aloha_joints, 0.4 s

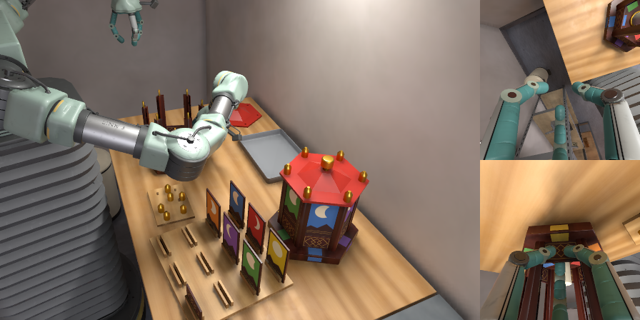R joints 66 37 -64 86 -124 116 7, 495 -164 64, -24 35 -91, -97 -5 24, 17, tips 0 -16 147, 14 8 147, -15 9 147. L joints 114 45 -93 107 -111 122 -69, 451 221 283, 0 0 -100, 0 -100 0, 43, tips 0 30 147, 25 -15 147, -25 -15 147. Torso joints 352. Base. Camera 60 -1008 713, 46 66 -60, 83 -55 4
[1.996, 0.780, -1.626, 1.865, -1.943, 2.124, -1.199, 0.31, 0.000, 0.030, 0.147, 0.025, -0.015, 0.147, -0.025, -0.015, 0.147, 1.158, 0.648, -1.116, 1.510, -2.160, 2.032, 0.128, 0.12, 0.000, -0.016, 0.147, 0.014, 0.008, 0.147, -0.015, 0.009, 0.147, 0.352, 0.000, 0.000, 0.000]

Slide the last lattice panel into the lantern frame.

[1.996, 0.780, -1.626, 1.865, -1.943, 2.124, -1.198, 0.31, 0.000, 0.030, 0.147, 0.026, -0.015, 0.147, -0.026, -0.015, 0.147, 1.286, 0.653, -1.114, 1.571, -2.176, 2.161, 0.160, 0.12, 0.000, -0.017, 0.147, 0.014, 0.008, 0.147, -0.015, 0.009, 0.147, 0.353, 0.000, 0.000, 0.000]
